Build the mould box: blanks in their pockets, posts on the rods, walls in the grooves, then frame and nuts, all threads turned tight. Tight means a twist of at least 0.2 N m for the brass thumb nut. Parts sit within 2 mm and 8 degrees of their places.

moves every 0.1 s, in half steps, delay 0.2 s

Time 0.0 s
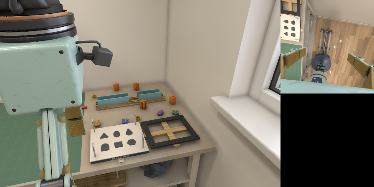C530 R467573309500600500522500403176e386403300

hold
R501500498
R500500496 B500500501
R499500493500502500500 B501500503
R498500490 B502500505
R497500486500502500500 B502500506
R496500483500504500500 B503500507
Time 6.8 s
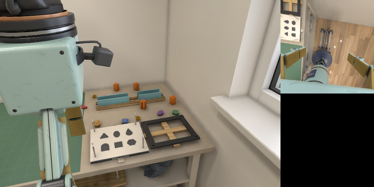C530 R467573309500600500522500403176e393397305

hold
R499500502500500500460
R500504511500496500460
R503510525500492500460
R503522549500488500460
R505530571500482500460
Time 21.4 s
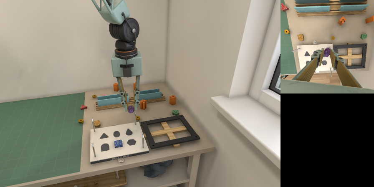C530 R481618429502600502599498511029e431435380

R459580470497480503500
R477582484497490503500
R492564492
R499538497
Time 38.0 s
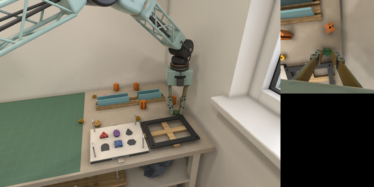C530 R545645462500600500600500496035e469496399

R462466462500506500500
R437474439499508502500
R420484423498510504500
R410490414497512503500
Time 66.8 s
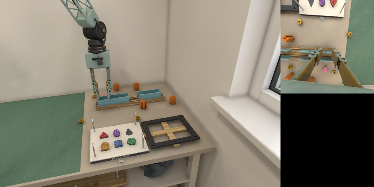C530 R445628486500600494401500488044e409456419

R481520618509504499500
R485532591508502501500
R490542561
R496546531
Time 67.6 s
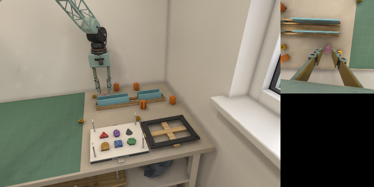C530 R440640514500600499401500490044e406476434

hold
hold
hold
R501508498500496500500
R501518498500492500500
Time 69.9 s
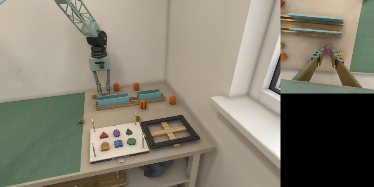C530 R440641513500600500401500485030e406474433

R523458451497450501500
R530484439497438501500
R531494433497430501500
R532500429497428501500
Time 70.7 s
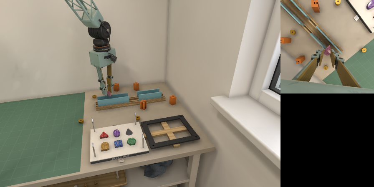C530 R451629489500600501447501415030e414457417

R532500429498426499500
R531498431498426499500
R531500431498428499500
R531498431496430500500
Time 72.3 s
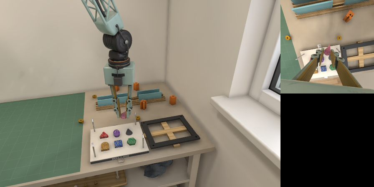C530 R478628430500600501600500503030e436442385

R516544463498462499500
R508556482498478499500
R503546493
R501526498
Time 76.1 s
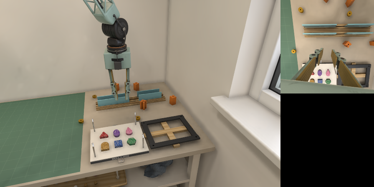C530 R471622470500600505600500500039e425449403

R471506626511528500500
R471506626512530498500
R471508626510528498500
R468508628510528498500
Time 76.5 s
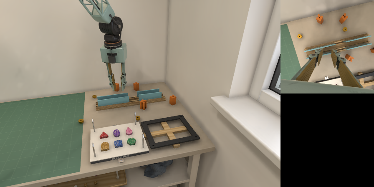C530 R465622497502600509598500478039e419458415

R471508625510528498500
R472508618510526496500
R477518597510520496500
R483526571508516497500
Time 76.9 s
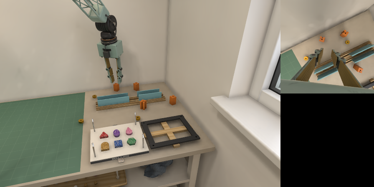C530 R459623523506599512591499459039e412470428

R494532539507508499500
R497534516
R499522502
hold
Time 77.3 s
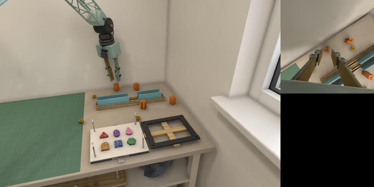C530 R456630533508599513588499452039e410478434

R500500500
hold
R500502500500502500500
hold
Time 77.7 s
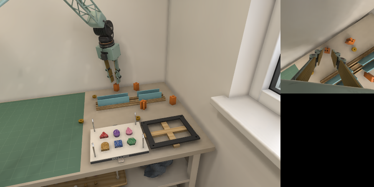C530 R456630533508599515588500452039e410478434

hold
hold
R501508503
R503518503500502500500
R503532503
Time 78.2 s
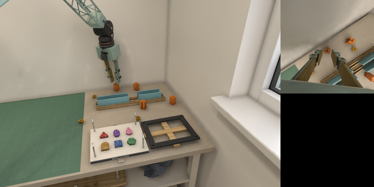C530 R456631534508599515588500452039e410478434

R502538501
R502532501
R500522500
R500512500
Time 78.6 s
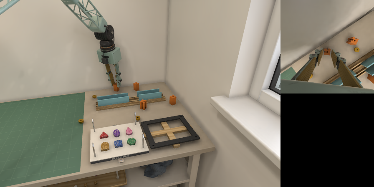C530 R457638534508599514587500451039e411483436

hold
hold
R498498499500500500461
hold
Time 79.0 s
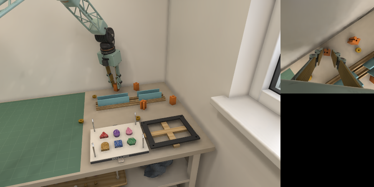C530 R457640534508599515587500451039e411484437

R500500500
hold
hold
hold
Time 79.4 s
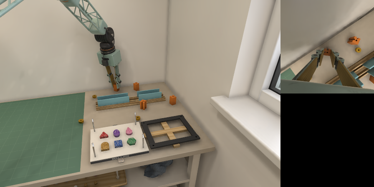C530 R457640534508599514587500451027e411484437

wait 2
R500486500
R501468498
R504440486500498500500
R510424467500496500500
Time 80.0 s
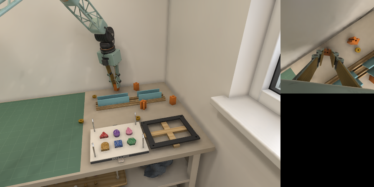C530 R457637534508599515587500451027e411482436

R519428434499490502500
R530448408499486502500
R536470389499484502500
R537480381497482503500
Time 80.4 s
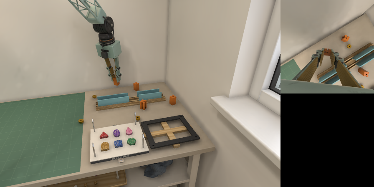C530 R461623521508598517590500457027e412465425

R538488379495482502500
R539488377495482502500
R539486377496482500500
R539488377496482500500
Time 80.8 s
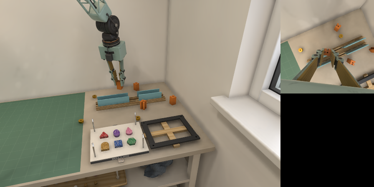C530 R469619495506598518595500470027e419452409

R538490379495482502500
R538488379495482502500
R539486377495482502500
R539488377496482500500
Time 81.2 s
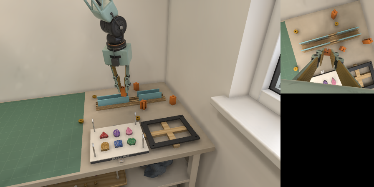C530 R477616469503598519599500483027e426442394

R537488377496482500500
R536488378496484500500
R539488377496482500500
R539488377496482500500
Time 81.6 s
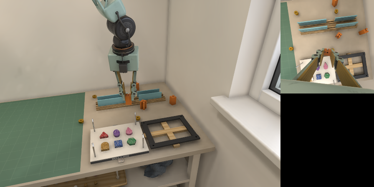C530 R485613442501598519600500496027e432435378

R538488379496482500500
R538488379496482500500
R537490381496482500500
R535492387496484500500
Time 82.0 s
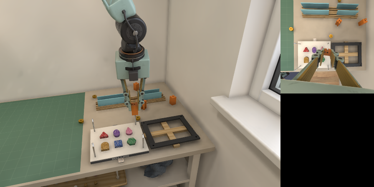C530 R493610416499598519599499510027e438430362

R528504412496488500500
R520520437496490500500
R511532468
R505530489
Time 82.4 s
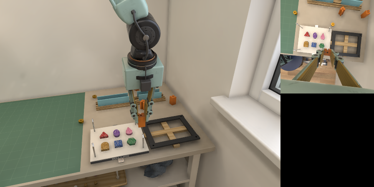C530 R499611396496598518598500520027e444429351

R501520498
hold
R500500500
hold
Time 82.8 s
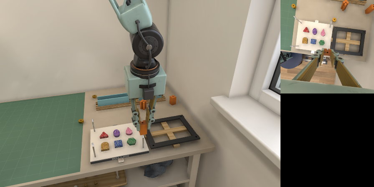C530 R499615395496599517598500521027e447432352

hold
hold
R501508498500498500500
R501516498
R503524499
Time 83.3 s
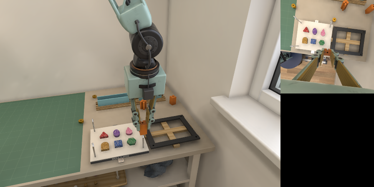C530 R499615395497599517598500521027e447432352

R500530500
R500544500
R500556500
R500558500
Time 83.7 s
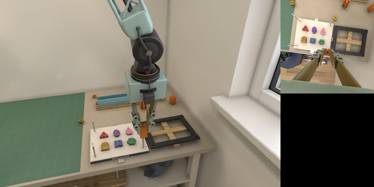C530 R499621394496599517598500522027e451437354

R500556500
R500540500
R500526500
R500510500
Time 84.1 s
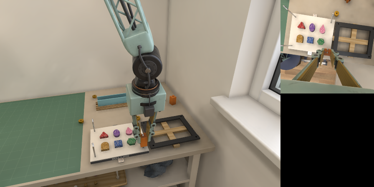C530 R499634394496599517598500522027e458444357

hold
hold
R500502500500500500510
R500502500500500500508
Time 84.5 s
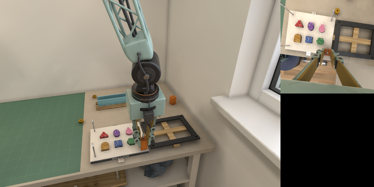C530 R499636394496599517598500522027e459445358

hold
hold
hold
hold
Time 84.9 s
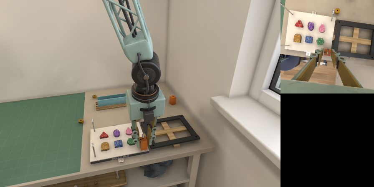C530 R499636394497599517598500522035e459445358

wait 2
R500486500
R500470500
R501442503
R505424509500504500504
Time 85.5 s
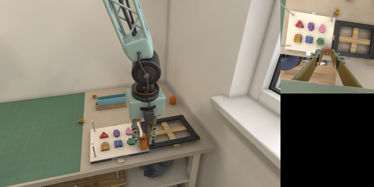C530 R499633394497599517598500522035e457443357

R513422527499512502500
R525440549497520501500
R537470576497528501500
R545492595497538501500
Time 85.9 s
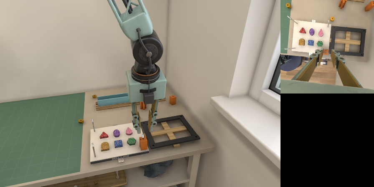C530 R502618400498599516599500513039e448435356

R553508607498542499500
R554512609499544497500
R554512609501544498500
R553514611501544498500
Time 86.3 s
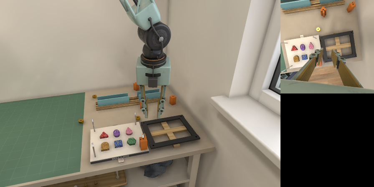C530 R513617422502599513598501483039e449442369

R553514611501544498500
R551514611502544496500
R553514611502544496500
R553514611502544496500
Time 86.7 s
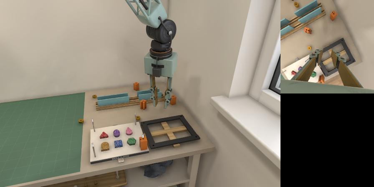C530 R525620445505599510587501451039e453456383

R553514611502544496500
R552514609503544497500
R552514604503542497500
R547516594503538497500
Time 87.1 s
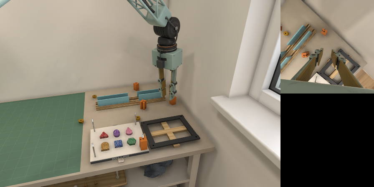C530 R536622469507600506566500425039e456474398

R535524576503528497500
R525532554503520497500
R516536529
R506532511504504495500
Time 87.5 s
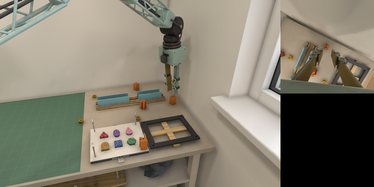C530 R544626485507600503547499412039e460494408

R501520503
hold
hold
hold
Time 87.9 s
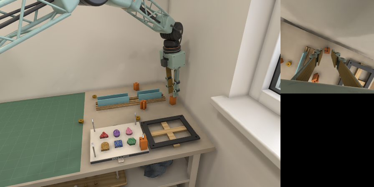C530 R545631486509600504545500411039e460497409

hold
R502508501500498500500
R501518503500496500500
R501532503
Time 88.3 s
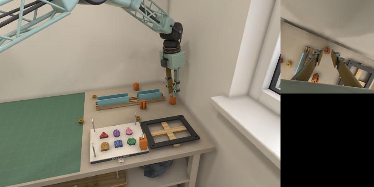C530 R545631487509599505546500411039e460496409

R502538501
R502534501
R500524500
R500510500
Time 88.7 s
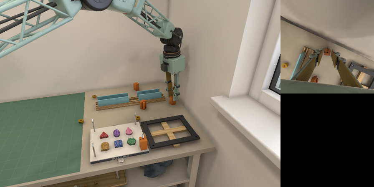C530 R545639487509600504547500412039e462501410

R500504500
hold
R500500500500500500461
hold
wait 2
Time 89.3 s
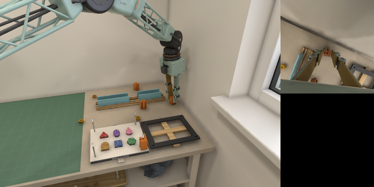C530 R545640487509599505547500412039e462502410

hold
hold
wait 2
R498488499
R496474498502502501500
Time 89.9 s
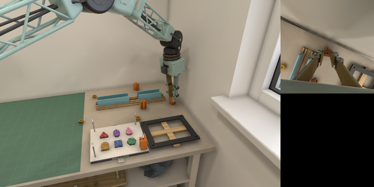C530 R545640487509599505547500412027e462502410

R484460491500508500500
R467458480499516502500
R443464465499528502500
R423474452499540502500
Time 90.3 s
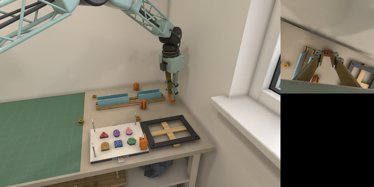C530 R541633485510599505541501409027e459493408

R408476446497546501500
R401474441497550503500
R398474438495552507500
R398476438495554507500
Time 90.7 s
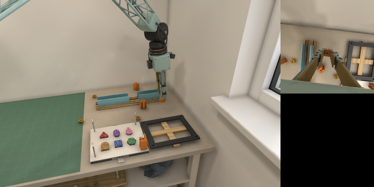C530 R523628473512599503509502400027e448471404

R397476439495552507500
R398474438495552507500
R398474438496552505500
R399476440496552505500
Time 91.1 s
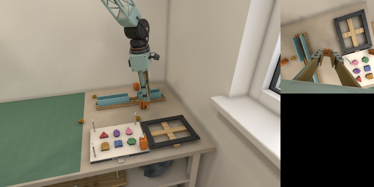C530 R500622460511599499470503405027e436454399

R399476440496554505500
R399476440495554507500
R398474438495552507500
R398476438496552505500
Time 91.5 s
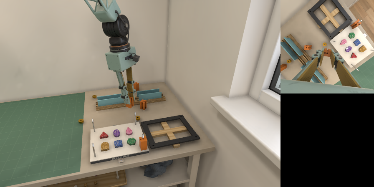C530 R478617447510599496435503424027e424440393

R397476439496554505500
R401476441496552505500
R410478447498546506500
R423482452498540506500
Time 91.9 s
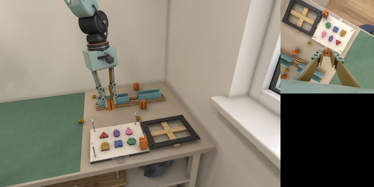C530 R456612433507599493411503455027e412429387

R443500465497532507500
R462518477496522505500
R482530490
R494530498498504504500
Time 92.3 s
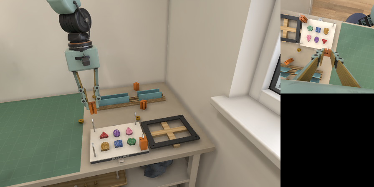C530 R442611425503600491403501478027e406424384

R502518501
hold
hold
hold
